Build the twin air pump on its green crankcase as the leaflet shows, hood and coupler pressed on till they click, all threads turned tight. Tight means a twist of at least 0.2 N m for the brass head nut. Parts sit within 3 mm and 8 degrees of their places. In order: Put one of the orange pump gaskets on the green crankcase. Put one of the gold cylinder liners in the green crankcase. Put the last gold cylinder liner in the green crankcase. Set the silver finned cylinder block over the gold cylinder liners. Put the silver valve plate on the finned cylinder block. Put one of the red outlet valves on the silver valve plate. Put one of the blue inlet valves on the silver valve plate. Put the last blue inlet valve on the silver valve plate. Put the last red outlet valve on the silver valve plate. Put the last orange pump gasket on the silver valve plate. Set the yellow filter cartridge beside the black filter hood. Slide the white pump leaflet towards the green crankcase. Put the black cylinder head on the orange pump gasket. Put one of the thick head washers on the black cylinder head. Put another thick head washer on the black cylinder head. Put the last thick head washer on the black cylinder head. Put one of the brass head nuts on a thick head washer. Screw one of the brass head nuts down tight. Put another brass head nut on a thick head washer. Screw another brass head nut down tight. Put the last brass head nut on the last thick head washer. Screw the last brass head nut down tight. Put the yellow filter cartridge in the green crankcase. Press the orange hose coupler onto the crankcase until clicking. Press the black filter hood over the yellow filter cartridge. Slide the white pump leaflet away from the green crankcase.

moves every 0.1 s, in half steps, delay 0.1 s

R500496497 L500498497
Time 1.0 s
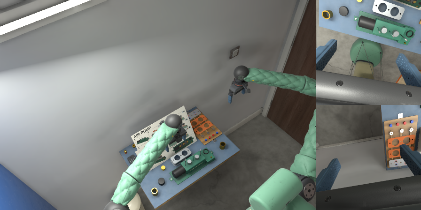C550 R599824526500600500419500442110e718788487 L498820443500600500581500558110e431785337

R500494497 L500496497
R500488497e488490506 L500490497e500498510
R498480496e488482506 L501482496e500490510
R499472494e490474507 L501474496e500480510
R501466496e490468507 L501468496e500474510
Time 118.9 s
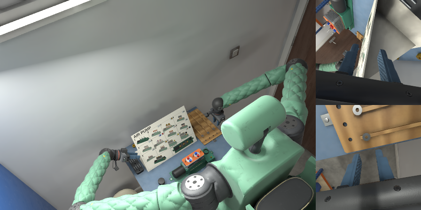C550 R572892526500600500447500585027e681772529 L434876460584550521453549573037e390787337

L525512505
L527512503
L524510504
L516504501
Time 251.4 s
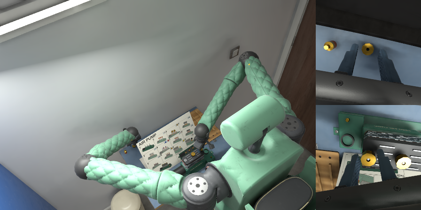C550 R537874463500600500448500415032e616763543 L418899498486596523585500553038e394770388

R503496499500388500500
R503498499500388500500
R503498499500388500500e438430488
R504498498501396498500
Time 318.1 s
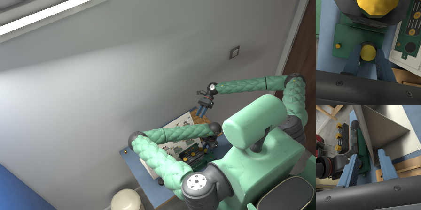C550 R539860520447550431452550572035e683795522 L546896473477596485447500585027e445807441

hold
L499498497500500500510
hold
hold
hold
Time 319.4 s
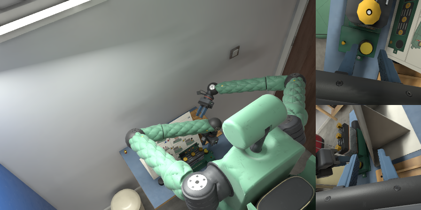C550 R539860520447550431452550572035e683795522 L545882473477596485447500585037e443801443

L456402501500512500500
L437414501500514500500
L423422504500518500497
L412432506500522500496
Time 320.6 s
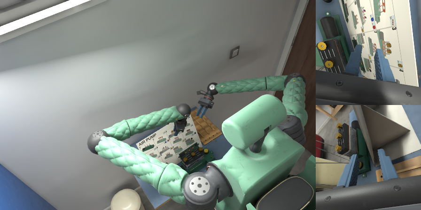C550 R539860520447550431452550572035e684795522 L494841478473596498491500600024e407762415

L397472506500526500500
L392476507499526502500
L392480507499526502497
L391486508502526501496
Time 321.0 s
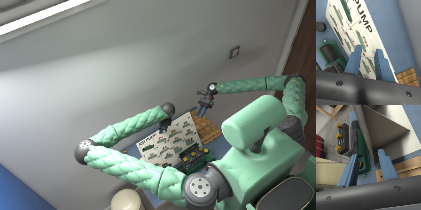C550 R539860520447550431452550572035e684795522 L472836480473596502510501599024e397754398

L392492507502526501500
L392498507500526500500e479488435
L390502506500526500500
L392506507502526501500
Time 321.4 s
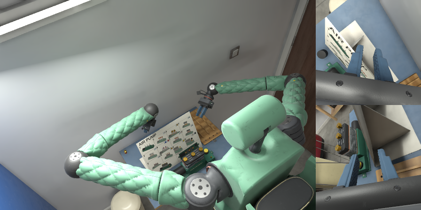C550 R539860520447550431452550572035e684795522 L449835482474596507529500596020e391751381

L390510506502526501500
L392512507500524500500
L395516506500524500500
L402530506502524501500e495512475
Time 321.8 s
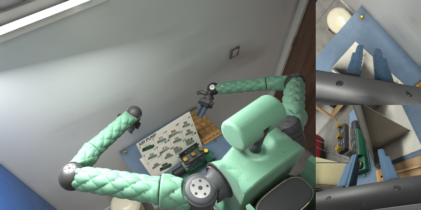C550 R539860520447550431452550572035e684795522 L423838484476596513548500588020e387751365

L409546506502522501500e497514486
L425566505500518500500
L443582503500514500500
L466594501502508501500
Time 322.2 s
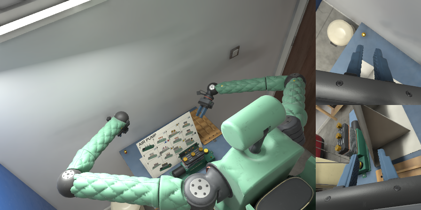C550 R539860520448550431452550572035e684795522 L407850485478596516559500581020e387754361

L484604499502504501500
L497604498e509548540
L499604497
L501600498
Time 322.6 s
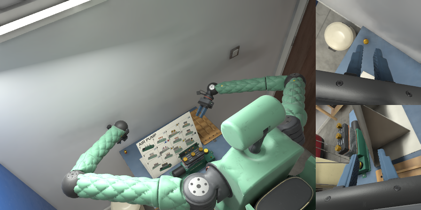C550 R539860520448550431452550572035e684795522 L404872486479596517561500579020e387763364

L502594497
L502576497
L501558498
L501538498
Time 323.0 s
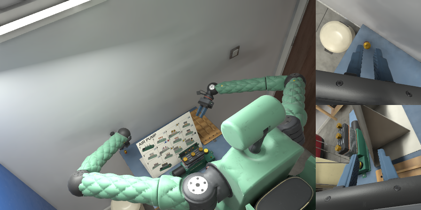C550 R539860520448550431452550572035e684795522 L404890486478596517561500579020e389772369

L501522498
L502508497
hold
hold
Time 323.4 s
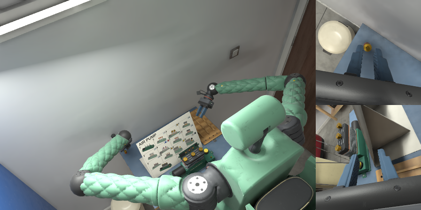C550 R539860520448550431452550572035e684795522 L404895485478596517561500579020e390776370

hold
L500512500
L500526500
L501528498e510516528
L502520497
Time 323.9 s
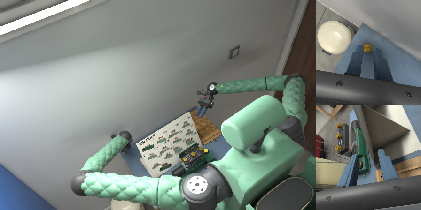C550 R539860520448550431452550572035e684795522 L404898486478596517561500579020e391777371

L501514498
L501514496
L499506497
hold
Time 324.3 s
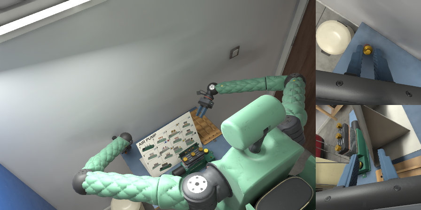C550 R539860520448550431452550572035e684795522 L404902486478596517561500579020e391779373

hold
L501498498500500500491
hold
hold
L499496497500500500495
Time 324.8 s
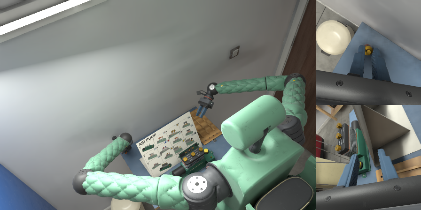C550 R539860520448550431452550572035e684795522 L404903486478596517561500579011e391779373

hold
L499496497500500500497
hold
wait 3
L502484497
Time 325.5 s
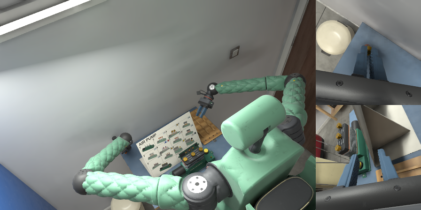C550 R539860520448550431452550572035e684795522 L404903486478596517561500579006e391779373

L502466497
L499448497
L499438497
L501420498
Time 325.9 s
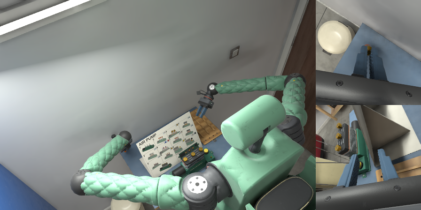C550 R539860520448550431452550572035e684795522 L404895486478596517561500579006e390776371

L501404498
L499392497e492454490
L501390498e492448490
L501386498
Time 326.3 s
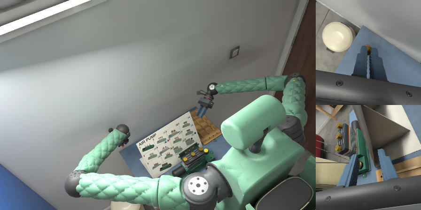C550 R539860520448550431452550572035e684795522 L404875486478596517561500579006e388767366

L504388498
L514388497500498500500
L526392493500494500500
L550404490500488500500e499464512
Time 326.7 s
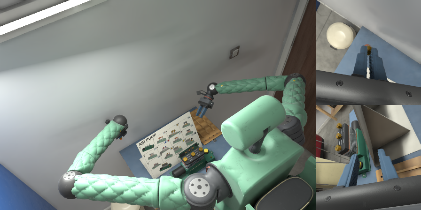C550 R539860520448550431452550572035e684795522 L406852485478596517560500580006e387757361

L571418488500484500500
L588438487500480500500
L600456483498478499500
L606470482498478499500
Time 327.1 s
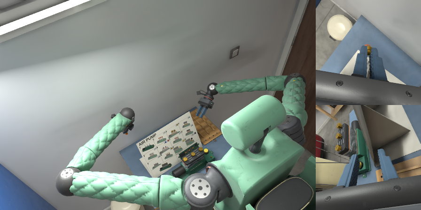C550 R539860520448550431452550572035e684795522 L421837483476596514550500587006e387750361

L609478482500476500500e513496564
L609482482500476500500e513494567
L610482480500474500500
L607488478498476499500
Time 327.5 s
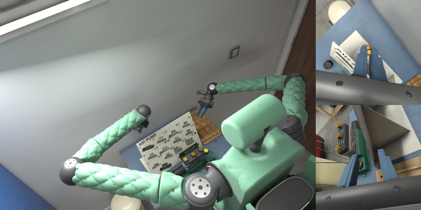C550 R539860520448550431452550572035e683794522 L444832480474596510534500594006e388748371

L610490480498476499500
L610494480500474500500
Re486506507 L610500480500474500500e531512586
L609506477501474498500e535518588
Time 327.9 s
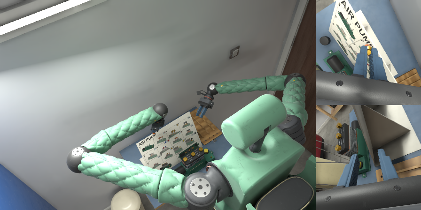C550 R539860520448550431452550572035e683794522 L467831476472596504516500599006e393750386

L608510479501474498500e539524589
L608516479500476500500
L608522479498476499500
L605524479499474497500
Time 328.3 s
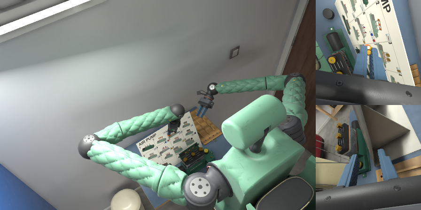C550 R539860520448550431452550572035e683794522 L490834472472596500498500600006e400754405

L605530479501474498500
L602534482500476500500
L603538480500476500500
L601540479500476500500e568556575
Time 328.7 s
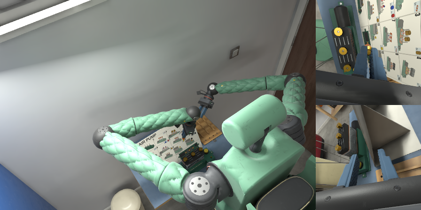C550 R539860520448550431452550572035e683794522 L512841469473596494479500598006e412763422

L600542480501476498500e570554569
L599542482501476498500e571558562
L597546481500476500500
L593554480500478500500
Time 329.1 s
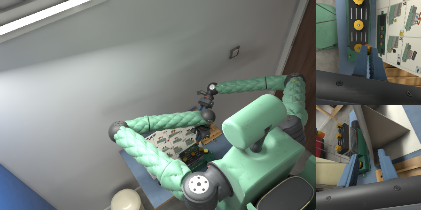C550 R539860520447550431452550572035e683794522 L534851466475596490462500593006e426775437

L586566483501480498500
L569578486501484498500
L554588488501486498500
L536592490500490500500
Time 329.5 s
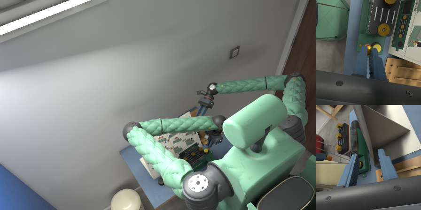C550 R539860520447550431452550572035e683794522 L551866463476596486450500586006e441790446

L519590493
L508578496501498498500
L502562497
L499542497
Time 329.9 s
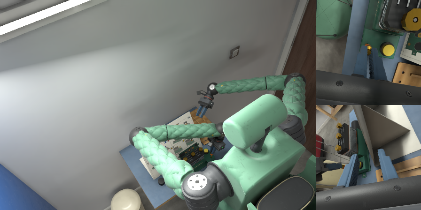C550 R539860520448550431452550572035e683794522 L554884462477596485446500584006e447802446

L501524498
L499512497
L499502497
L499498497
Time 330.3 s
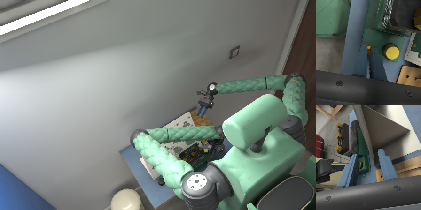C550 R539860520447550431452550572035e683794522 L554890462477596485447500585006e448806444

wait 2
L499502497
L499506497
L501508496
L499508497
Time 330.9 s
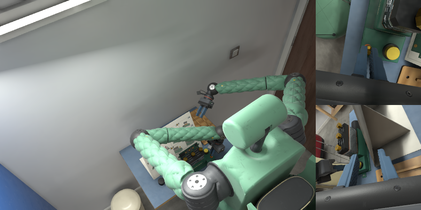C550 R539860520447550431452550572035e683794522 L555890462477596485447500585006e448806444

L499504497
hold
hold
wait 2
L499504497
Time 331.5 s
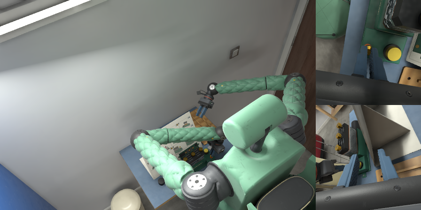C550 R539860520447550431452550572035e683794522 L555892462477596485447500585006e449807444

L499512497
L499516497
L499514497
L499518497
